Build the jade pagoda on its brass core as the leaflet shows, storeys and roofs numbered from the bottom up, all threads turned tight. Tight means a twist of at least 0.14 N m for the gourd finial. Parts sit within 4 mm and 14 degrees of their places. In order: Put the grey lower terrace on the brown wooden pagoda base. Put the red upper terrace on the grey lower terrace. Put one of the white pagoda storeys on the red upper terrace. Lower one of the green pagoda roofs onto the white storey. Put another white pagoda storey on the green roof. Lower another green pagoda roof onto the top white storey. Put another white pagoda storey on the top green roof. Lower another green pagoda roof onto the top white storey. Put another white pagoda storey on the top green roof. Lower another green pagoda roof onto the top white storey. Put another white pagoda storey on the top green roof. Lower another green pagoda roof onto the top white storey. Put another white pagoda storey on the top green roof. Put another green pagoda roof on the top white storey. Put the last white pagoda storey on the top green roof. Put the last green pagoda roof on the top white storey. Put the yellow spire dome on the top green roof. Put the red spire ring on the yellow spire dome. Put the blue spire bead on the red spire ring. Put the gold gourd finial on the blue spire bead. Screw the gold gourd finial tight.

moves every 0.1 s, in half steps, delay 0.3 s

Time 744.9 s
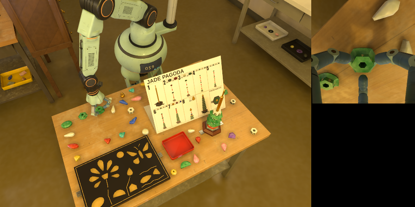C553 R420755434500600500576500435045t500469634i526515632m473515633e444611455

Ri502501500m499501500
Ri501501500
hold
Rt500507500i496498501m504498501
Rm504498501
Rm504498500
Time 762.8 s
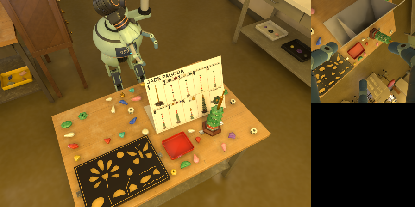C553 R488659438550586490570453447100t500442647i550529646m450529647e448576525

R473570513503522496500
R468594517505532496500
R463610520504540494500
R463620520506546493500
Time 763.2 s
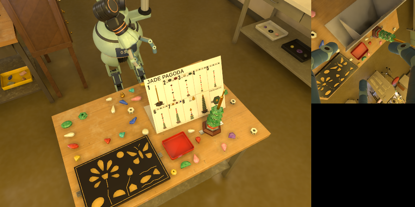C553 R485668439551585487564452440100t500442647i550529646m450529647e448576525

R467622520505548491500
R472616515503546492500
R475608512504542494500
R477600508502538495500
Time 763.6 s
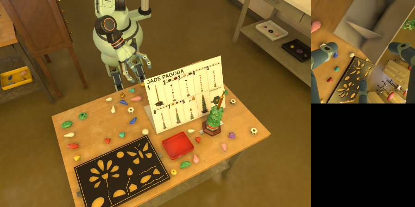C553 R477692443549583475541452422100t500442647i550529646m450529647e447578521

R479594503499536494500
R480598500499536494500
R479600499499536494500
R478592495499532494500
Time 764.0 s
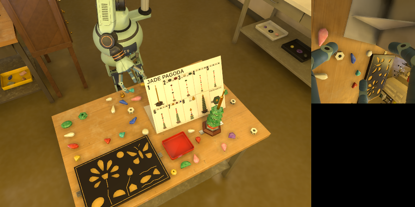C553 R472715445544582462513453413100t500442647i550529646m450529647e446585509

R478576491498524496500
R482554491498516496500
R488534493498510496500
R493516494499506498500
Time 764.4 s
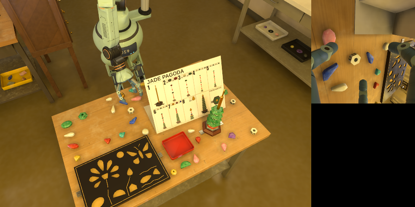C553 R467736445537580453489454412100t500442647i550529646m450529647e447599493

hold
hold
hold
Rt500521500i507504500m507496500
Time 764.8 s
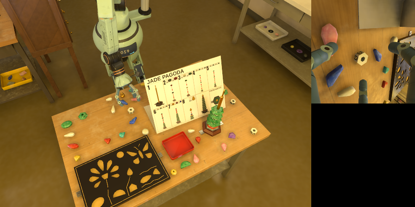C553 R464742443535579450482454413100t500442647i550529646m450529647e446606486

Rt500514503
Rt500510504i507504501
Rt500509503i506503500
Rt500513501i505503500
Rt500517500i505503500
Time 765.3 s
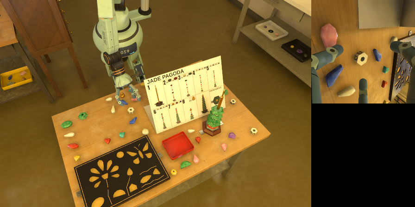C553 R464742443535579450482453413091t500456648i555531647m454527647e446606486

Rt500517499i505503500
Rt500517498i505503500
Rt500517496
hold
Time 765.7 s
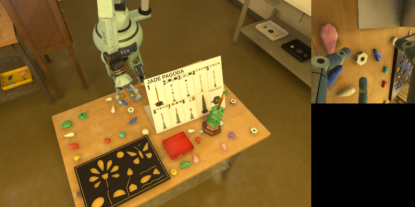C553 R464742443535579450482453413086t500468651i561535647m456525647e446606486

hold
R503512492
R508524483
R509530481500498500500
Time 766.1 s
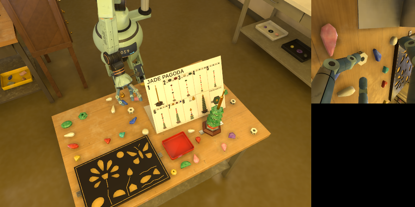C553 R464742443535579450482453413076t500488647i566538647m456525647e446606486

R509530481
R508524485
R507520486
R506516489
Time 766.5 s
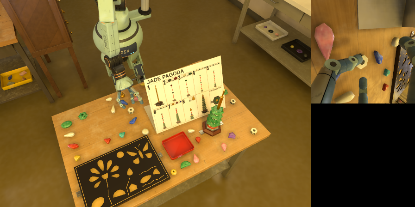C553 R466746440535579450483453413075t500490647i566538647m456525647e447610483

R505512491
R502508495
R500504496
R501502497
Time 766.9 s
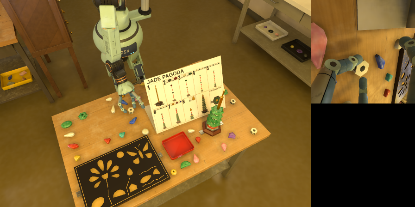C553 R467751437535579451483453413075t500490647i566538647m456525647e448615480

hold
hold
Rm508495500
Rm510494501
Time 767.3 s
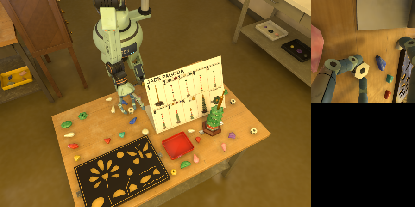C553 R468753436535579451483453413075t500490647i566538647m456525647e448617480

Rm510494501
Rm510495501
Rm510494500
Rm511494499
Rt500501500m510493499
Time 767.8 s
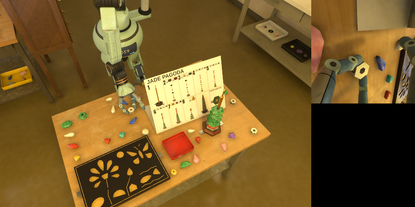C553 R468752436535579450483453413069t500490647i566538647m464521648e449617480

Rt500502500
Rt500504499
Rt500505498
Rt500506497
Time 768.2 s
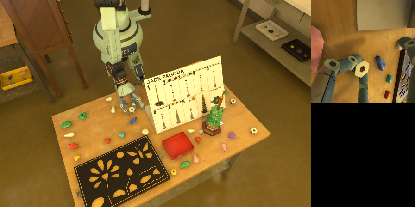C553 R468752436535579450483453413067t500489647i566538647m469519649e449616480

hold
hold
R500496500
R500492500
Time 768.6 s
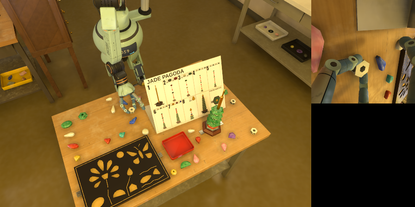C553 R468752436535579450483453413066t500490647i566538647m468519649e449616480

R500488500
R500482500
R500472500
R499460498
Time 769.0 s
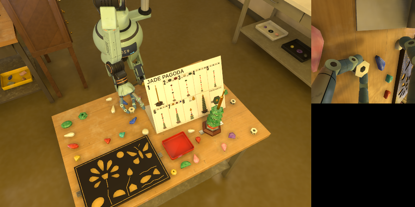C553 R468752436535579451483453413066t500490647i566538647m468520649e449616480

R494444487500498500500
R487430473500496500500
R481418449500494500500
R479412428500494500500
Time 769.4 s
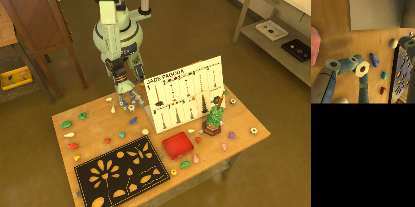C553 R468746436535579450483453413066t500490647i566538647m468520650e448610483

R485410412501494502500
R495410405501492502500
R513410405500490500500
R533410411500490500500
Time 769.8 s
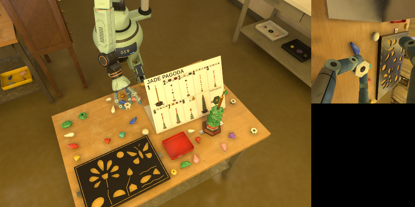C553 R464729426537579451486453413066t500490647i566538647m468520650e445600491

R559414424500492500500
R577420437500492500500
R595424453500490500500
R608432467500490500500
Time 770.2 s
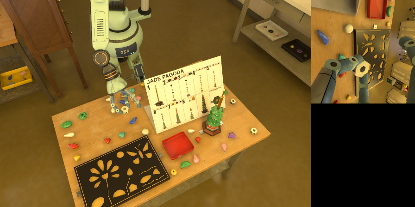C553 R467709405540579454492453412066t500490647i566538647m468520650e444597494

R615440481499492498500
R621444489499492498500
R623450499499490498500
R625456507500490500500
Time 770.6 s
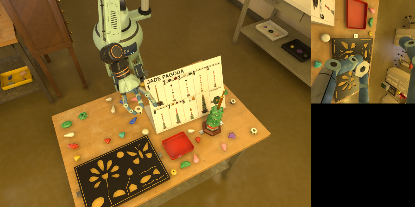C553 R487693394543580457499453412066t500490647i566538647m468520650e451597495

R625460512500490500500
R626464518499490498500
R627468522499492498500
R625472525499492498500
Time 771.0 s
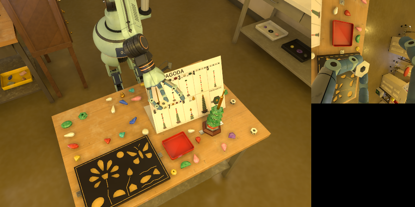C553 R514682394546580460505453412066t500490647i566538647m468520650e461599496

R623474526499492498500
R618478526500492500500
R602484525500494500500
R582490519499494498500
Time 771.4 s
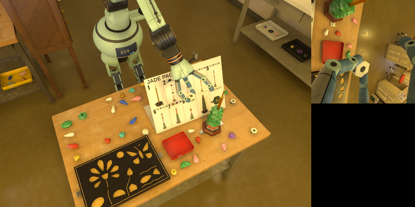C553 R541675398548579463510453412066t500490647i566538647m468520650e472603496

R559496512
R538500506
R519500502
hold
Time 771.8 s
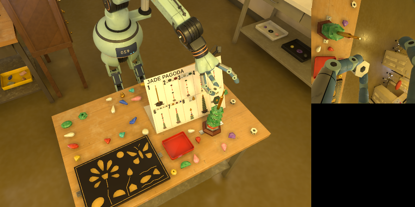C553 R564671404550580466515453413066t500490647i566538647m468520650e483611496

hold
R500498500
R503500501
R508502507500502500500
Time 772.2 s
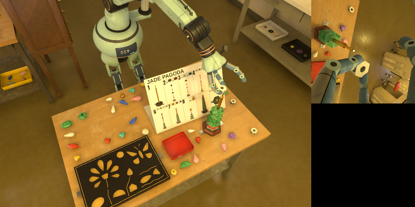C553 R569671405550579466515453413066t500490647i566538647m468520650e486613495

R515504513498506501500
R520504519499510503500
R523508520499510503500
R518508516498508501500
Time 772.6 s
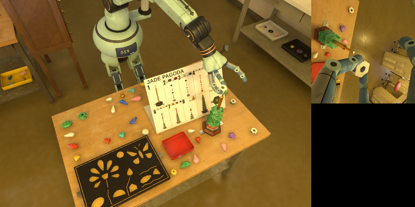C553 R570672405550579465514453413066t500490647i566538647m468520650e486613496

R511510510498506501500
R504514505
R501520502
R500526500
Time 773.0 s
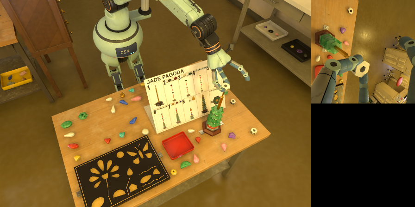C553 R574673409547579461509452413066t500490647i566538647m468520650e489612499

R500530500
R500536500
R499538498
R499534498
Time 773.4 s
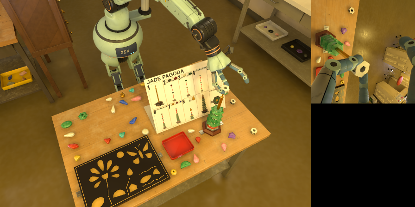C553 R575678410546579460508452413066t500490647i566538647m468520650e489612499

R500528500
R500522500
R500520500
R500522500
